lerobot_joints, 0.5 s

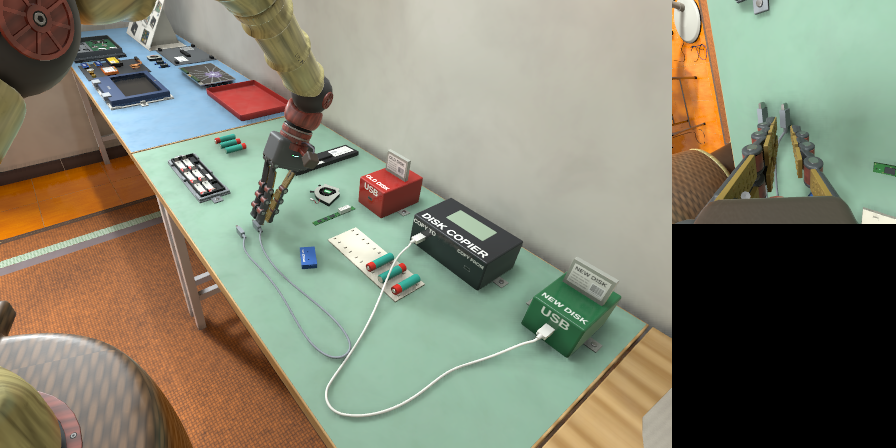R joints -52 52 16 67 16 67 -65, 356 533 47, -42 -14 -90, 85 28 -45, 18. Torso joints 252. Base. Camera 277 -204 578, 25 75 -61, 96 -29 3
{"j1.pos": -52.1, "j2.pos": 52.5, "j3.pos": 16.5, "j4.pos": 66.7, "j5.pos": 15.8, "j6.pos": 67.3, "j7.pos": -65.0, "grip.pos": 13, "t1.pos": 252.1, "forward.pos": 0.0, "left.pos": 0.0, "turn_left.pos": 0.0}

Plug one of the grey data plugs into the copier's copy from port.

{"j1.pos": -52.3, "j2.pos": 54.0, "j3.pos": 17.1, "j4.pos": 66.1, "j5.pos": 16.0, "j6.pos": 65.7, "j7.pos": -65.4, "grip.pos": 13, "t1.pos": 252.1, "forward.pos": -0.1, "left.pos": 0.0, "turn_left.pos": 0.0}
